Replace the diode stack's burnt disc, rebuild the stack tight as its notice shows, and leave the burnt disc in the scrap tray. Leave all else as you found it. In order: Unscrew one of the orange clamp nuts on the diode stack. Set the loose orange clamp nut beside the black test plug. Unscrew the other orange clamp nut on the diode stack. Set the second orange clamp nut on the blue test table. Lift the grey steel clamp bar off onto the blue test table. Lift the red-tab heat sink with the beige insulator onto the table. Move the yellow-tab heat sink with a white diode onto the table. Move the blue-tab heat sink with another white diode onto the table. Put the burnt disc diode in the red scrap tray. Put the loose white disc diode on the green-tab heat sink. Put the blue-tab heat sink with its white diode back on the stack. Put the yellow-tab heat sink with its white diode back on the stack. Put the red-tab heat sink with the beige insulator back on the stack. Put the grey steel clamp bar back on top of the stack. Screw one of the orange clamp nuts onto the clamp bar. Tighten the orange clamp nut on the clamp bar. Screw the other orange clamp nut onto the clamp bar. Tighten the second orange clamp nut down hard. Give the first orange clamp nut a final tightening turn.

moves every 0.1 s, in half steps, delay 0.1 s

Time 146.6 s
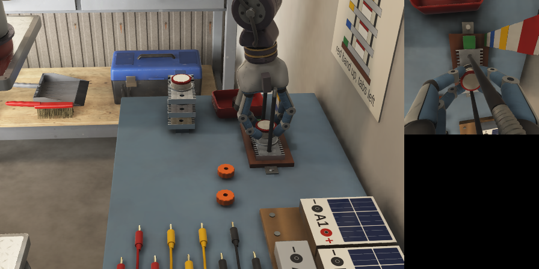C533 R533642474513599501599487507019t519482646i518517646m482518646r482481646e466507489

R501516502
R499514503
R500508500
hold
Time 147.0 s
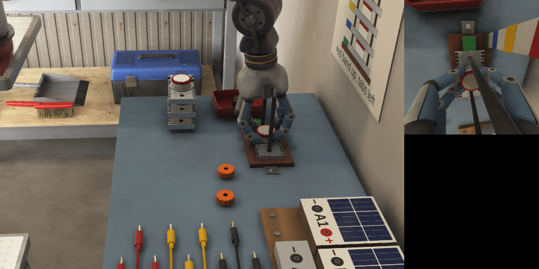C533 R533645475513599501599487507019t519482646i518517646m482518646r482481646e467510489

R500502500500502500500i501477490m501478491r501524490
Ri501477490m501478491r501524490
Ri501477490m501478491r501523490
R500504500t499512495i501482493m501483493r501518493
Rt500504498i500494498m500494498r500506498
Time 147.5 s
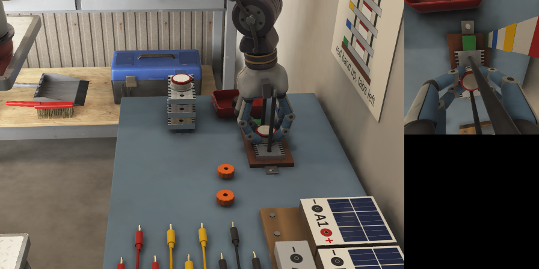C533 R533645475513599501599487507019t519482646i518517646m482518646r482481646e467510489

Rt500499500i500501500m500501500r500500501
Rr500499500
Rt500499500
Rt500499500i500500499m500500499r500498500
R500500500t500497500i500502500m500502500r500496501
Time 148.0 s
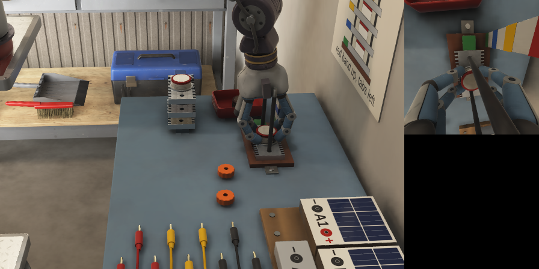C533 R534645475513599500599487507023t519481646i518520646m482521646r482481646e467510489

R500482500t500492500i500508500m500507500r500491501
R500460500t499488500i500513500m500512500r500486501
R500438500t499488500i500514500m500513500r500485500
R500428500t500489500i500512500m500512500r500488500
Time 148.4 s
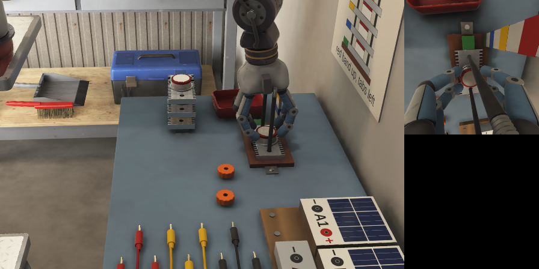C533 R534641475513599501599487507037t519473646i518526646m482526646r482473647e466507489

R498424501t500490500i500510500m500510500r500490500
R500424500r500495500
R500424500r500497500
R500424500
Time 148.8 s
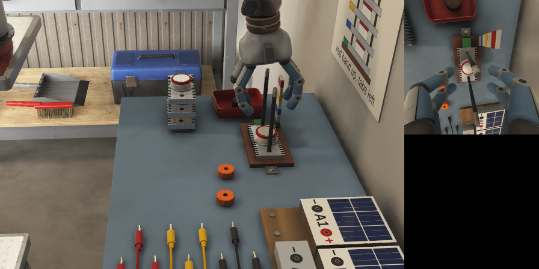C533 R533626475513599501599487507063t519460646i518539646m482539646r482460647e459499491

R500430500
R498438501
R484458509501500502500
R466478522502500504500
